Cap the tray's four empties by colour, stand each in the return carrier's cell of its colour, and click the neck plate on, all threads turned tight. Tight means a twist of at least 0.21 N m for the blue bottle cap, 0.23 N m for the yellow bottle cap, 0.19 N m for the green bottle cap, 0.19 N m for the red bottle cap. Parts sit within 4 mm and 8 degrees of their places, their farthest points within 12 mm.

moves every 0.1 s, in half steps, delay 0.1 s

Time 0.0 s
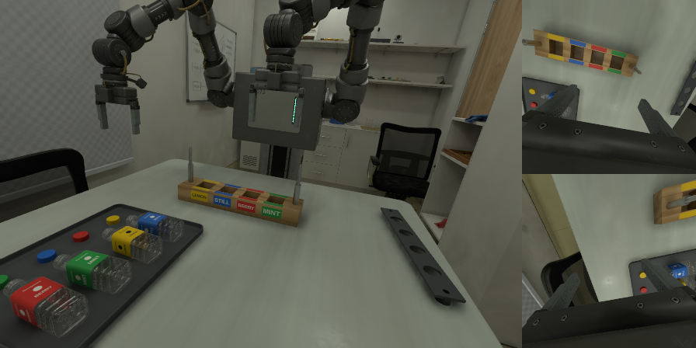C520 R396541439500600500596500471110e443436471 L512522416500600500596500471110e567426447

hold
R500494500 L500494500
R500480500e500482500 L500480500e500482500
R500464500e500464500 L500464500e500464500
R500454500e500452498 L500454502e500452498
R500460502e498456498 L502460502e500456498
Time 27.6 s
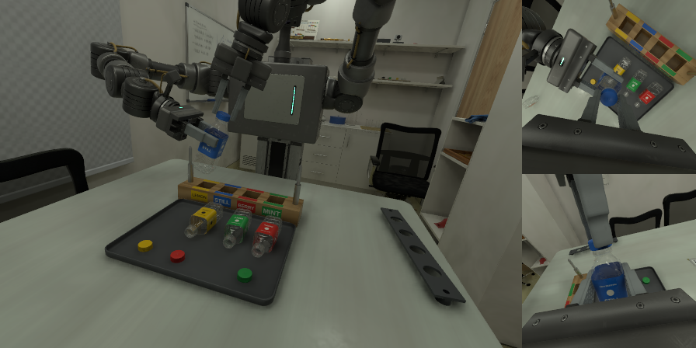C520 R482530387591534477475502403045e383491457 L482516387467594511594531513029e562434413

hold
hold
hold
hold
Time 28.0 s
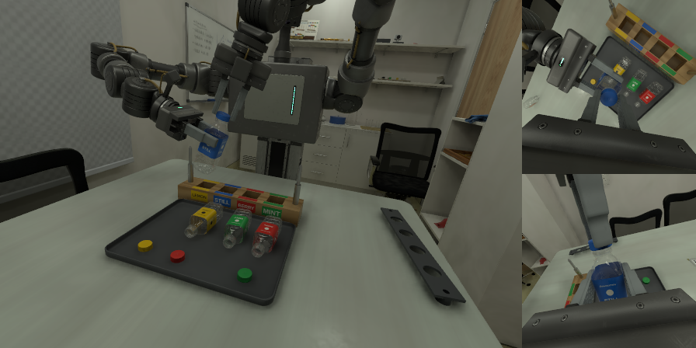C520 R482530387591534477475502403045e383491457 L482516387467594510594531513029e562434413

R500500502500500500525
hold
hold
hold
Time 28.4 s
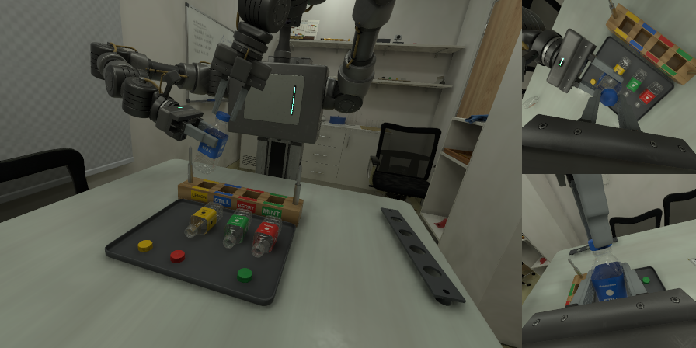C520 R482530387591534477475502403054e383491457 L482516387467594511594531513029e562434413

hold
L500500500500498500500
R498498500 L504500504
R488494504 L512504510
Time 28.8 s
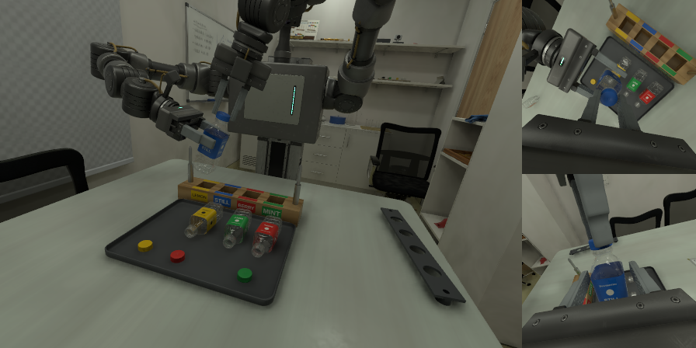C520 R482530387591534477475502403070e383491457 L482516387467594511594531514029e562434413

R470488508 L522510516500498500500
R446480516500500502500 L532520524502492498500
R424476524498500508480 L530526532506482494500
R408478533496500520500 L514528538510464486500e500506494
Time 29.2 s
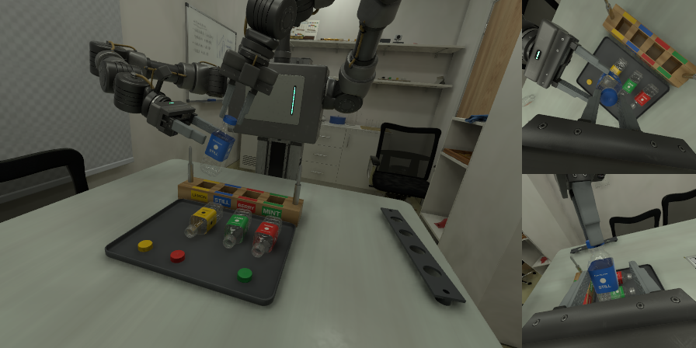C520 R474528389591535477475501403070e380490461 L487519390468594510594530517029e566433413

R402490543494498534500 L494526540514446482500e474510496
R398504555494494554500 L480530544516430476500
R392516565494488570500 L474536548516418474500
R386520573495482582500e520374546 L472540554512406472500
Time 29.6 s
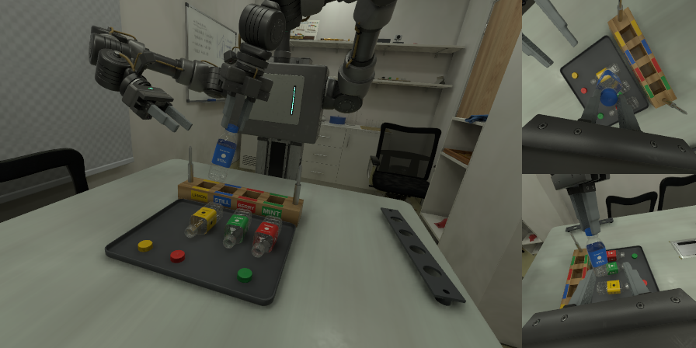C520 R455526398579557477478491403050e374478473 L485525398477597509583515554029e563434413

R380520575499478586500 L472542556508400472500
R380518575503474586500e540394520 L472542558506398474500
R388514571509474578500e538424506 L472538554502406478500
R400512563512474568500e534448494 L474534548498414480500
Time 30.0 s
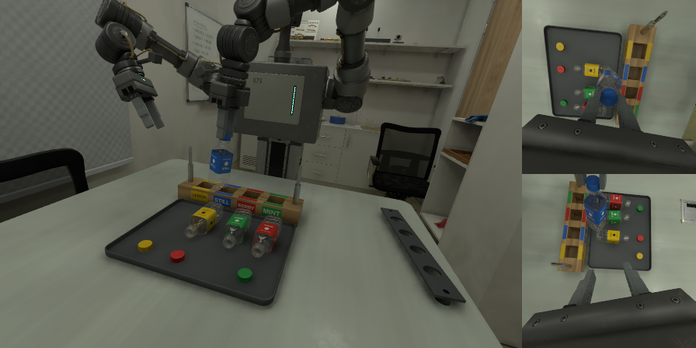C520 R433530413541590485500484401050e378457481 L480532409491599504533500594029e548438414

R414508553514478558500e532460488 L482528546496430484500
R432506544514482546500e532464486 L496522556496450490500
R450502534512486534500 L510518568498472496500
R468500522508490522500 L520514576500488498500
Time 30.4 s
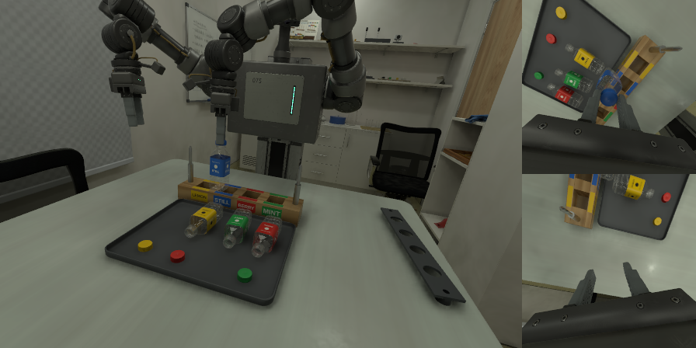C520 R417532423509599496517495402050e384449481 L477538420500600500491500600029e536442418

R482500512506494514500 L524510574
R490502506504496508500 L518508558
R494502502 L512506538
R498500500500500502500 L508504520
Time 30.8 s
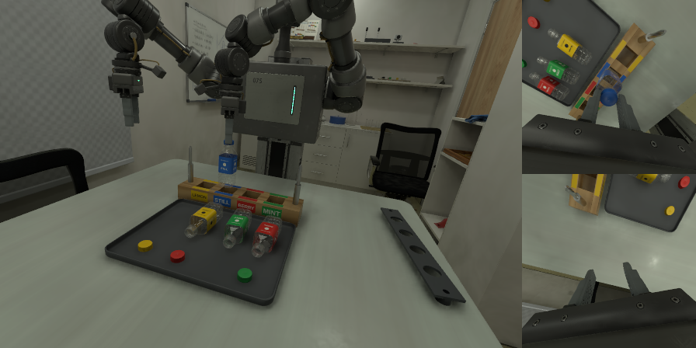C520 R413532425501600500522500402050e387446479 L481540432500600499488501599029e535442419

L504500510
hold
hold
L500500500
L500500500500498500500
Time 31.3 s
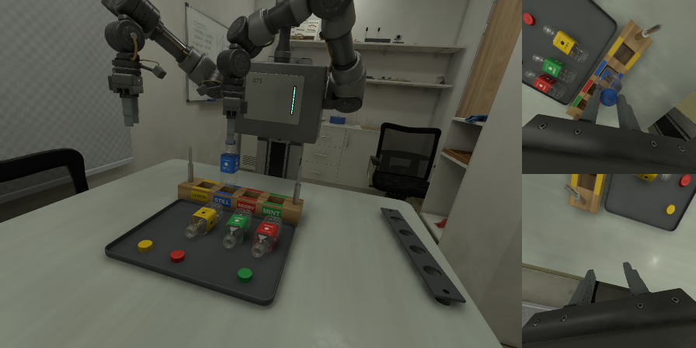C520 R413532425500600500521500402050e387445479 L481540434500600500488500599029e535441419

hold
hold
L502508500500502500500
L504520500e496506498
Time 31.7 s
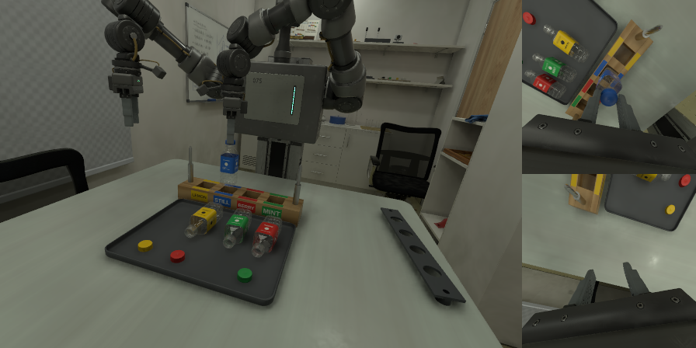C520 R413532425500600500521500402050e387445479 L481540434500600500487500599029e535442419

L502534500500502502500
L500544500
L500550500
L502550500
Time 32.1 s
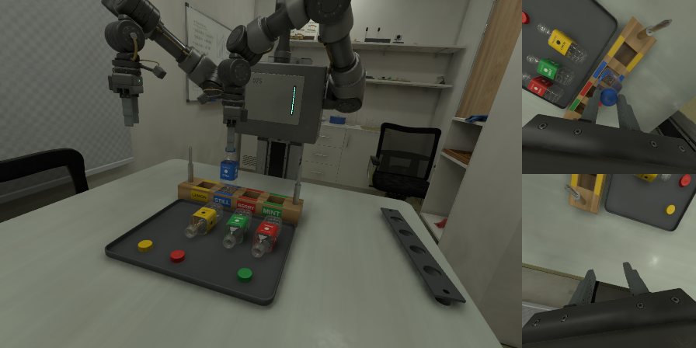C520 R413532425500600500521500402050e387446479 L482547434499600500489500599029e534444417

L502542500
L500532500500500500521
L500518500
L500506500
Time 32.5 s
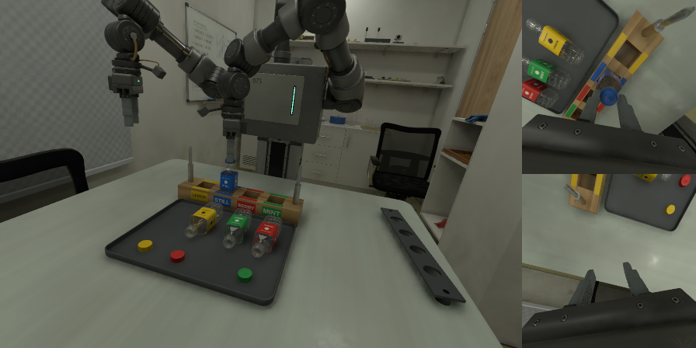C520 R413532425500600500521500402050e387446479 L481555434499600500489500599039e531450415

hold
L502496500
L502486500
L500470500
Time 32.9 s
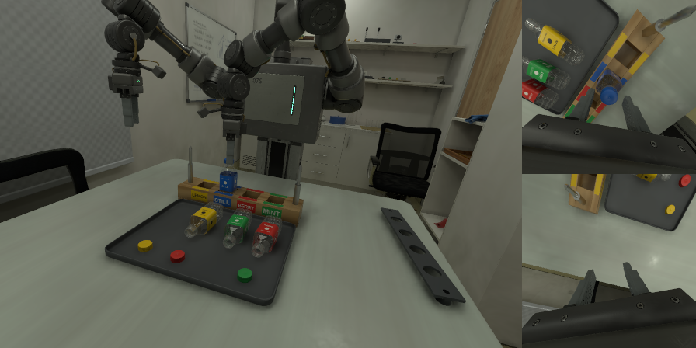C520 R413532425500600500521500402050e387446479 L482555434499600500489500599050e530451415

L500442498
L504426494500496500512
L516444472500480500500
R502500498 L528480446500464500500e542488482
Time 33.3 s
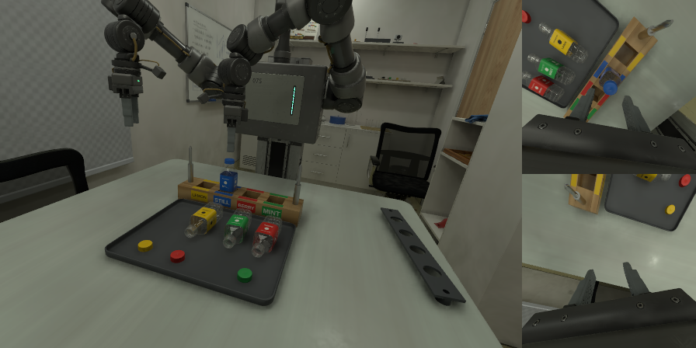C520 R413532425500600500521500402050e387446479 L482544433499600500487500599050e535445417

R508506490 L543520416500446500500
R516514478500502500500 L551544396500434500500
R532528458500506500500 L557556388500428500500
R548540438500508500500 L559558386500426500500
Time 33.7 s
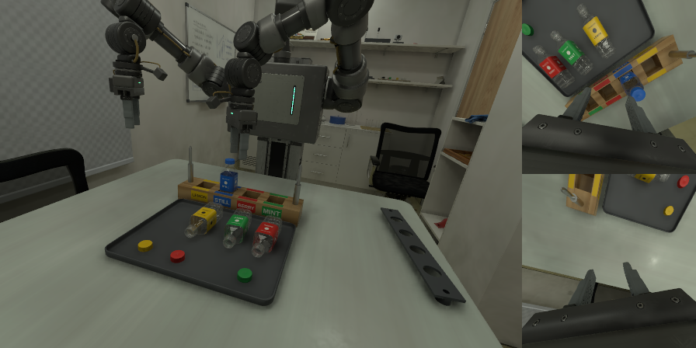C520 R415533423500600500520500402050e388446477 L490548417499600500451500587062e544446410

R564554422500510500500 L561560388500428500500
R573560410500512500500 L559562390500432500500
R579564406500514500500 L555568396500442500500
R577564404500514500500 L549572404498452500500e532556466
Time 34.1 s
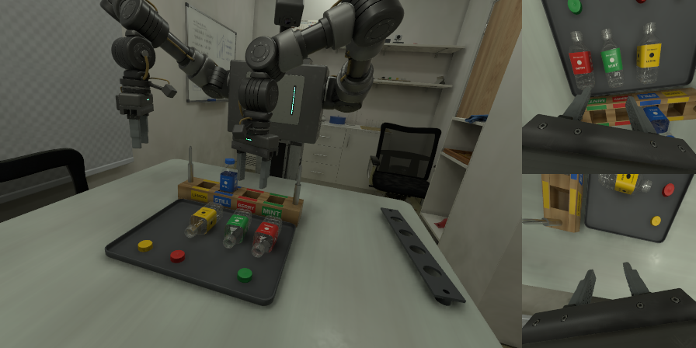C520 R427544407500600500513500401050e397451461 L502560395500600501417499555062e555458398

R579564405498514500500 L543570418498464498500
R577564406498514500500 L534560436498474500500
R575564406498512500500 L522542458500484500500
R575566406498512500500 L514526472498490500500
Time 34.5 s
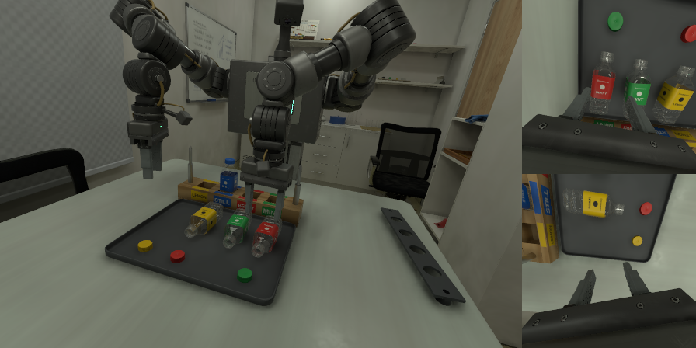C520 R442556389500600501504501400050e413462442 L510573381500600500406500535062e560468393

R575568408498510500500 L506512486
R571570412498510500500 L502506494498498500500
R563566418
R554558430498506500500 L500500500
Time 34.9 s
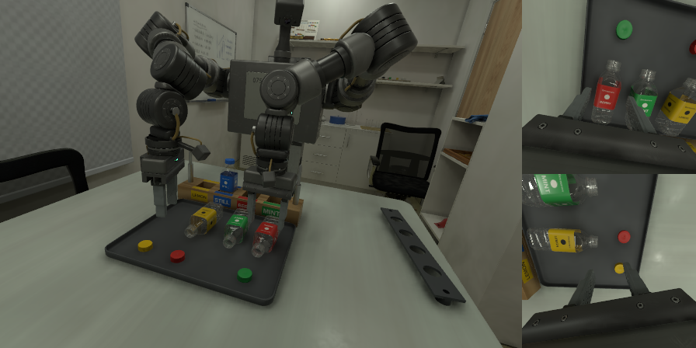C520 R456570371500600501497501400050e435476429 L511576378500600500405500531062e561472391

R540542448
R524526468
R510512482
R504506492e518522498
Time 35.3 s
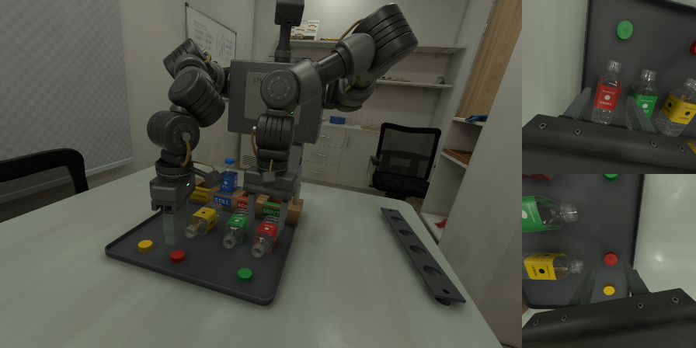C520 R464578362500600500495500400050e454490425 L511576378500600500405500531062e561472391

R500502496e508512500
hold
hold
hold
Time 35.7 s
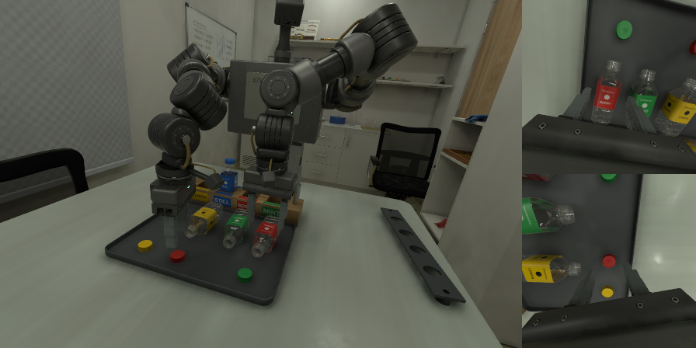C520 R464578362500600500495500400050e456493424 L511576378500600500405500531062e561472391

hold
R500510500500502500500 L500508500
R500524500 L500518500e504520494
R502544500 L502534500e506542488
R500554500 L502546498
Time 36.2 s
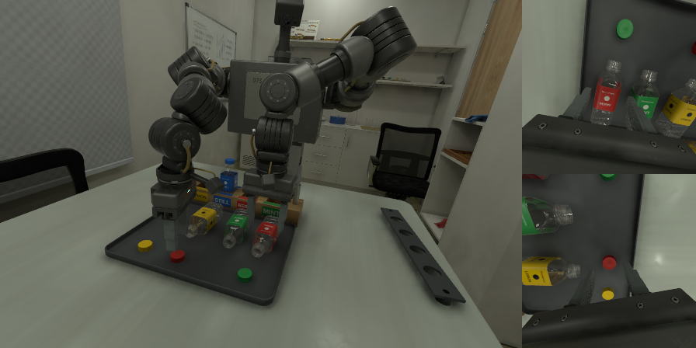C520 R464581362500600500494500400050e456494424 L511578378500600500405500531062e561473391

R502552500 L502552498
R500536500 L500552498500498500500
R500518500 L500540500
R500506500500500502460 L500528500500500500480
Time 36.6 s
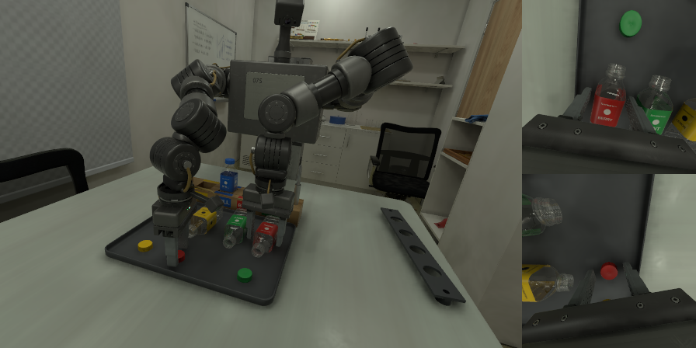C520 R464590362500600500494500400050e458502424 L511588377500600500405500531062e561482389

R500500500500500502460
R502500500500500500460 L500506500
R500500500500500500460 L500500500
R500500500500500500470
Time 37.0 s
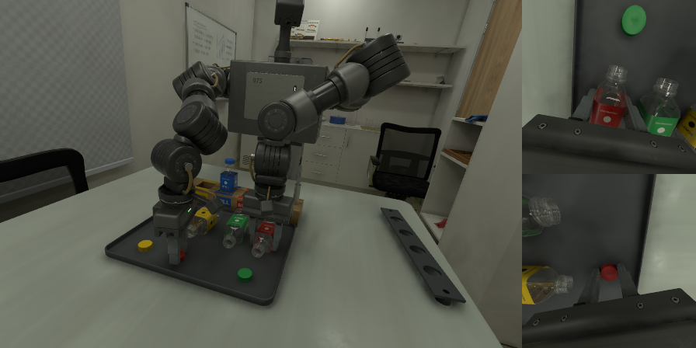C520 R464590362500600500494500400030e459503424 L511590377500600500405500531045e560485389

hold
R500498500 L500498500
R500488500 L500488500
R498474500 L500472500
R498446502 L500442500
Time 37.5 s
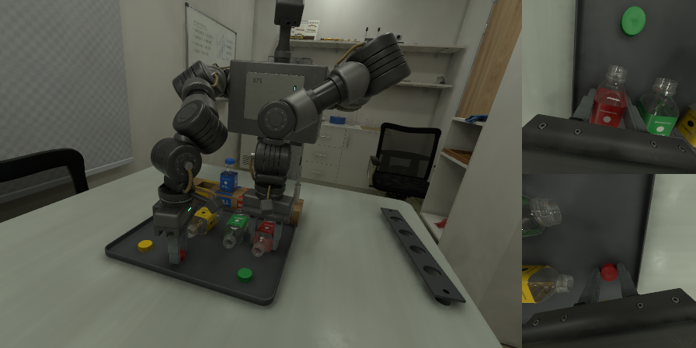C520 R464589361500600500494500400030e459502424 L511589377500600500405500531044e560485389

R500424502 L500420502500502502500
R502398502500498500500 L492408502496510510500
R504384506500496498500 L484412504492520518500e544436510
R506374510498490496500 L472422504484536532500e564448508
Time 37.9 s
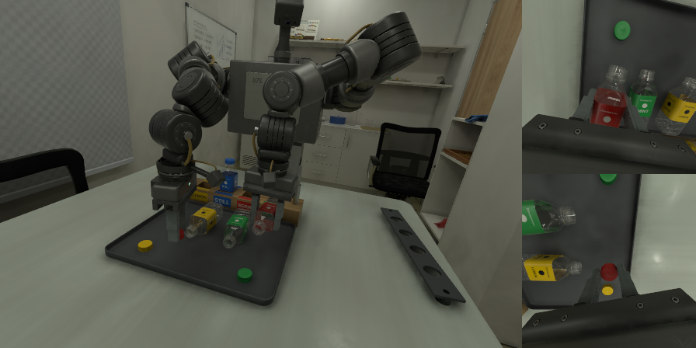C520 R464574362500600500495500400030e457491424 L510574377496600498406497535044e564475390

R510376518496484494500 L460434508478548544500e586470503
R518382530492472492500 L454440510474556550500e600490499
R526384542490460488500 L452438512474560554500e602506499
R534390552488450484500 L454438514474560554500e600520501
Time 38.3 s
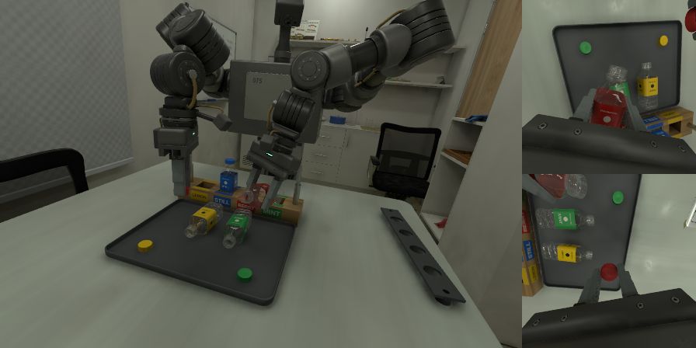C520 R467550366504600496509495400030e449471428 L503561379466594490426481564044e579468391

R536392558486444482500 L452436516474560554500
R540398560484442482500 L454436516474560554500
R538400560484442482500 L454434516474560554500
R536410554488448484500 L458436518474560554500
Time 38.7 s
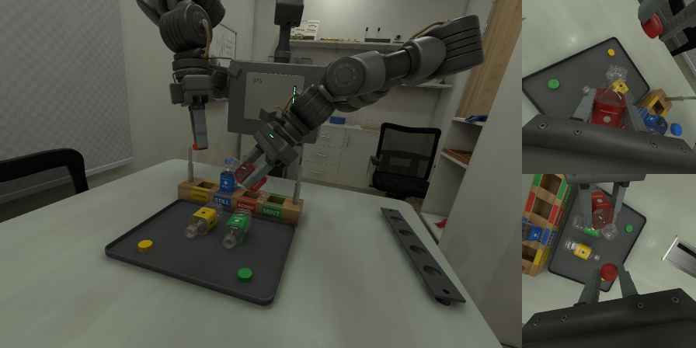C520 R474529377518598489543483411030e433453439 L494548382433574495467475591044e597473391

R530420548490454486500 L460436518474558554500
R524438538492462488500 L466444518478552548500
R518450530492470490500 L470450516480546542500e508534496
R512468520496480494500 L476460514484536534500
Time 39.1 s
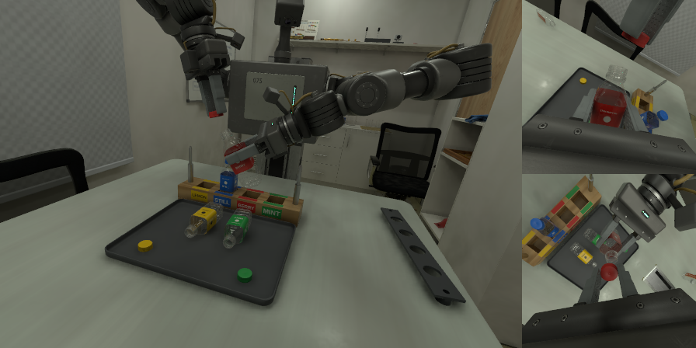C520 R480514386529595489565472429030e424444448 L486536385414548514509488599044e605483391

R508478512498488496500 L482468512488528526500
R506490506 L488478508492518518500
R504496502500498498500 L494488504496512510500
R500498502 L496494504498506506500
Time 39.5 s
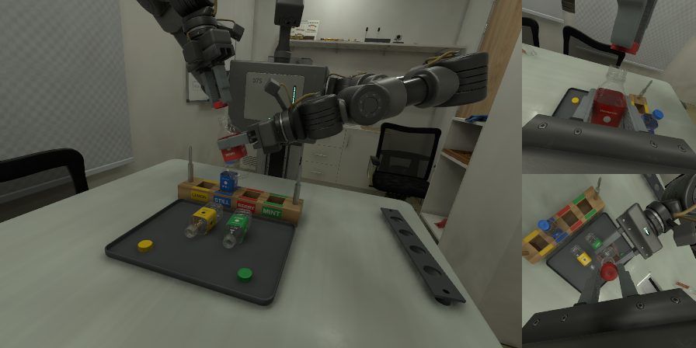C520 R481510388532594490569469434030e423442450 L483530387410536526527499596044e604487390

hold
L498498502500502502500
R500500500
hold
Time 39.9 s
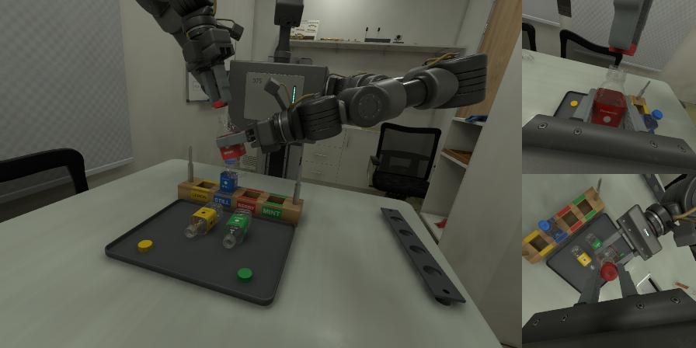C520 R481510388533594490569469435030e422442450 L483530388410534528530500596044e604488390

hold
hold
hold
R500504502
R500508504
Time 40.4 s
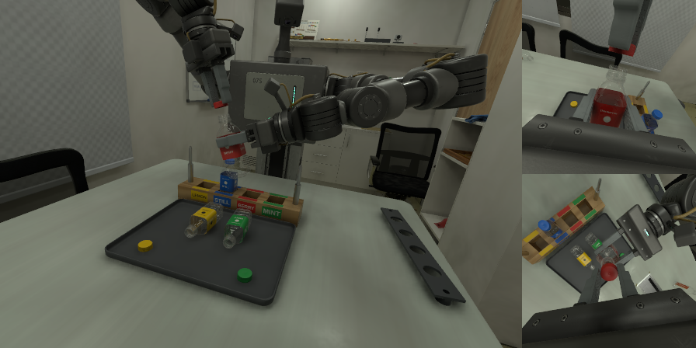C520 R481510388533594490569469435030e422442450 L483530387410534528530500595044e604488390

R502512504
R502512502 L500500500
R504512500
R504510498
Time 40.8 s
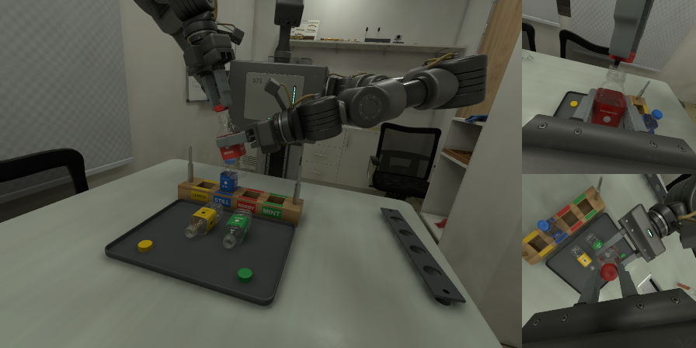C520 R481512389533594490569469435030e422443450 L483530387410534528530500595044e604488390

R504510498
R504510498
R504512500
R504512500
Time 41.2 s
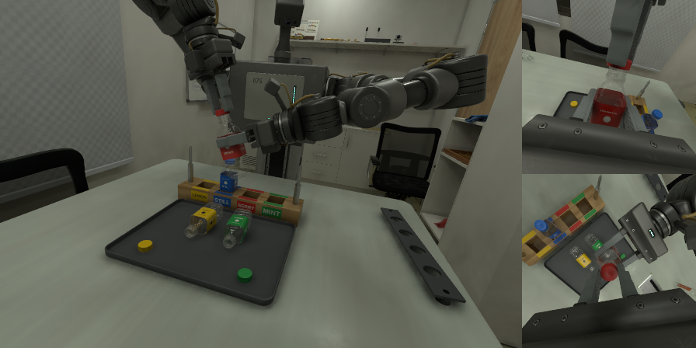C520 R482514388533594490569469435030e422444449 L483530387410534528530500595044e604488390

R504512500
R504512500
hold
R500498500 L500498500
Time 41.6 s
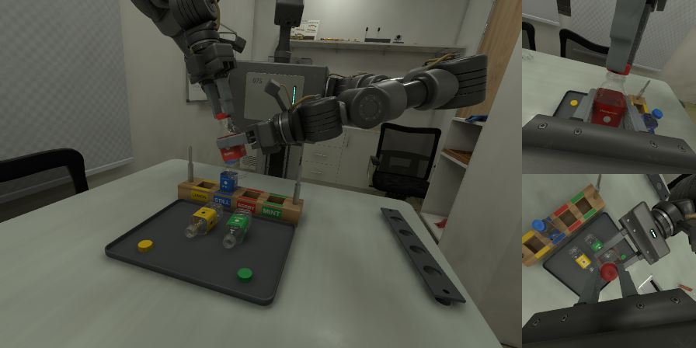C520 R483516388533594490569469435030e422445448 L483531387410534528530499596045e604488390

L498496500
hold
hold
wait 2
R500500502506520498500 L500500502500498500500
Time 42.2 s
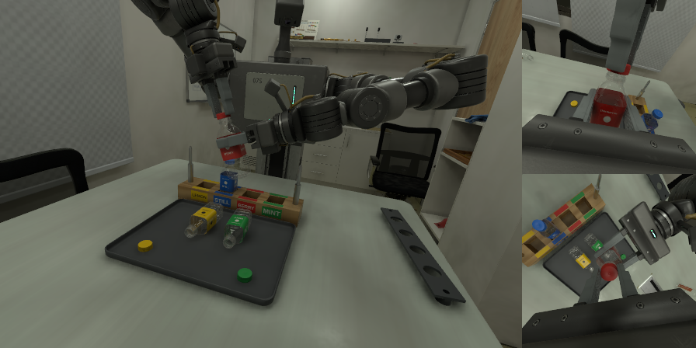C520 R483516388533594490569469435030e422445448 L483530387410534528530500596044e604488390

R500500502514542496500
R500500500524572492500 L500500500498494500500
R500500498532592490500 L500500498496490500500
R500500498536604488500 L500500498496488502500
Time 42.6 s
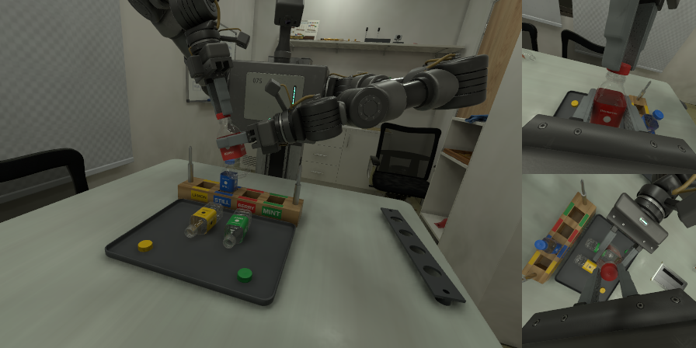C520 R483516388532594490542476413030e421446447 L483530387410534525527500596045e604488390

R502500500536606488500 L500498498496486502500
R500500500536606488500 L500498498494484502500
R500500500536606488500 L500498496494480502500
R500502500536606488500 L500500496494480502500
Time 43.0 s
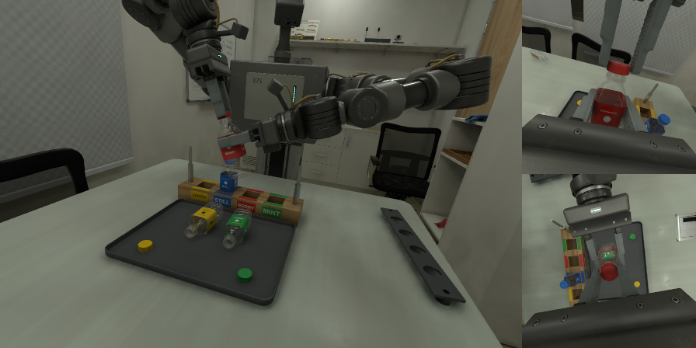C520 R483516388533594490473499404030e420451444 L483530387407534515517504598045e607488390

R500502500536606488500e500512492 L500500496492478502500
R500502500538608488500e502504496 L500498494492476502500
R500500500538608488500e502498500 L500498496492476504500
R500500502538608488500e502500498 L500498496492476504500
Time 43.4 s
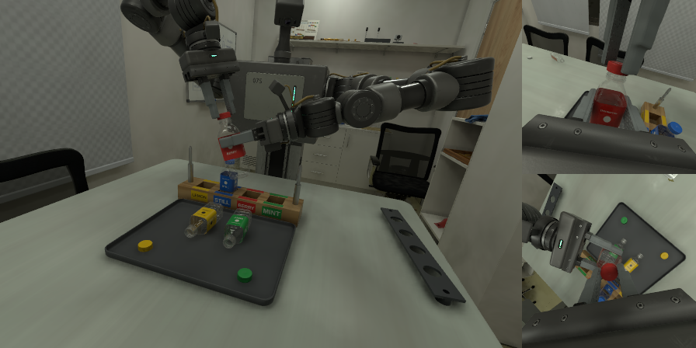C520 R483516387533594490418523448030e420454443 L483530386406533499502510600045e608489391

R500502502538608490500e502498500 L500498496492476504500
R500500502536606488500e500502498 L500498496492476502500
R500502502538606488500e500500500 L500498496492476502500
R500502502538606488500e500502500 L500498496492476502500
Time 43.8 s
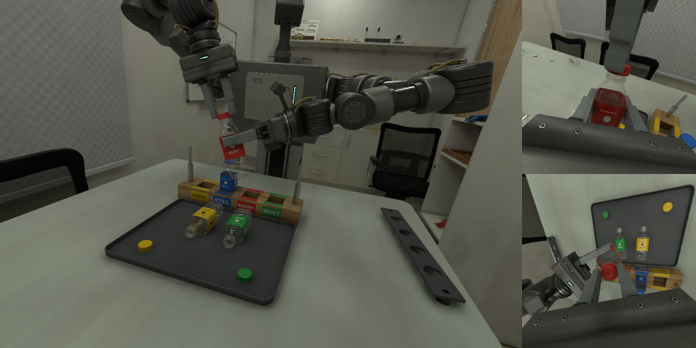C520 R482516387533594490408534521030e420454443 L483530385406531482486515598045e609490391

R500502502538606488500e502498500 L500498496492478502500
R500502502536606488500 L500500496494478502500
R500500502536606488500e500500500 L498500496494480502500
R500502502538606488500e500500500 L498500498494482502500
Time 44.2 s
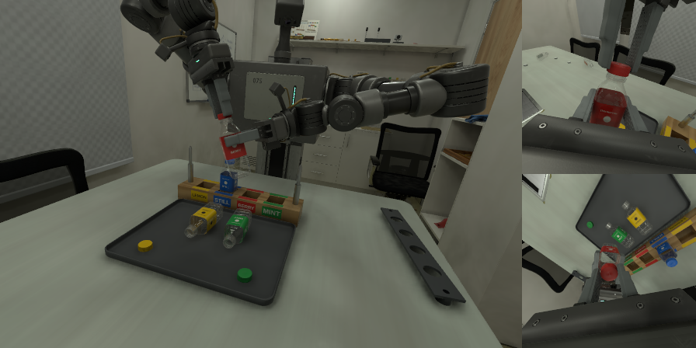C520 R482516388533594490450527583030e419455443 L483530385410528466471520594045e606492390

R500500500538608488500e502496502 L498498498494484502500
R502500502538608488500e500502498 L500500500496486502500
R502500500538608488500e500500500 L500500500496490502500
R502500500536608486500e496502500 L500500500496494500500
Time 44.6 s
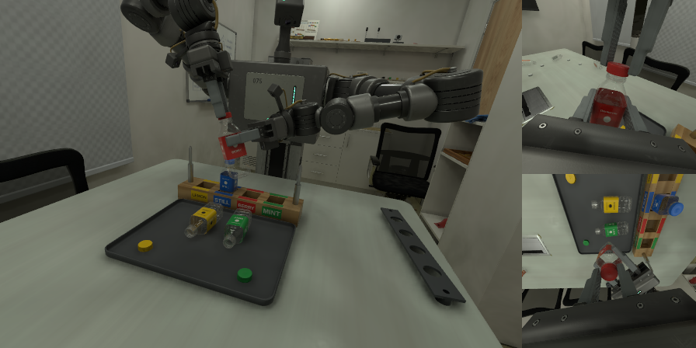C520 R482516388532594490519504598030e420454443 L483530384414525456461522589045e603495389

R500500500536606488500e496500502 L498500500498496500500
R500500502532592488500e496500502
R500500500528578490500
R502500500520562492500
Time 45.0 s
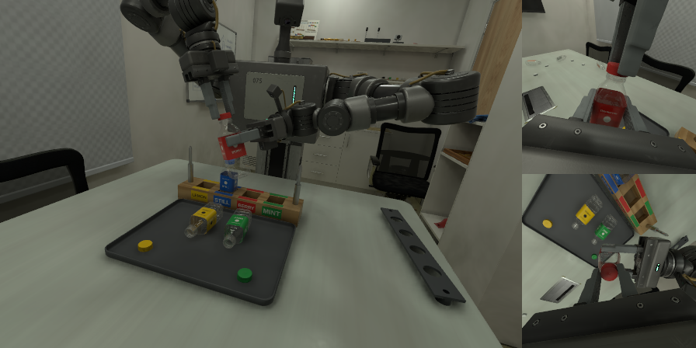C520 R482517388533594490575481564030e419454443 L483530384415525454458523588045e602496389

R502500500516550494500e500502498
R502500500514540494500e500492504
R500500500512534496500
R500500500510530496500 L500498502
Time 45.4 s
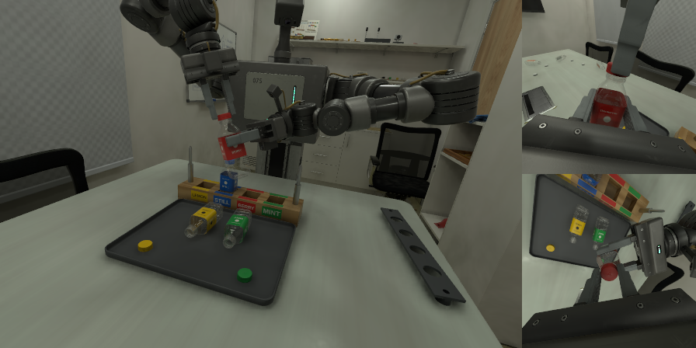C520 R482517388533594490590472534030e419454443 L483530384415525454459523588045e602496389

R502500500508528496500
R500500498508524496500
R500500498506516498500
R500500498504512498500
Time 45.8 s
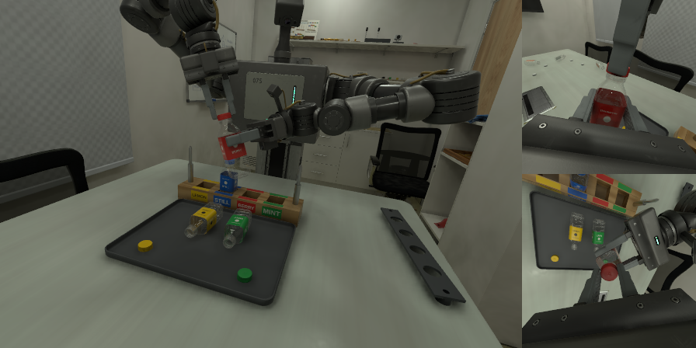C520 R482517388533594490594469517030e419455443 L483530384415525454459523588045e602496389

R500500500502512498500
R500500500502512498500
R500500500502512498500 L500500500498498500500
R500500498504512498500 L500500500
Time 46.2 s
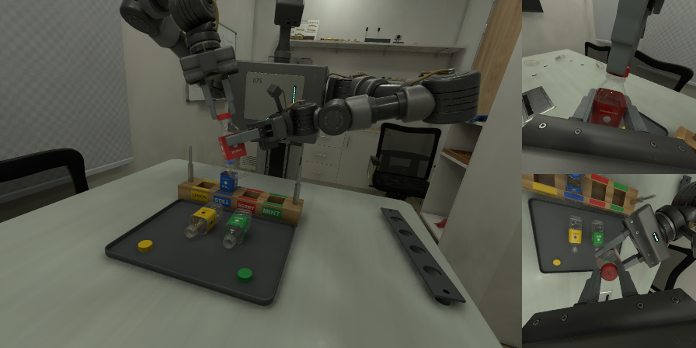C520 R483517388533594490594468510030e419456442 L483530384414525455459523589045e602496389

R500500498504512498500
R500500498504512498500
R500500500502512500500
R500500500502512500500
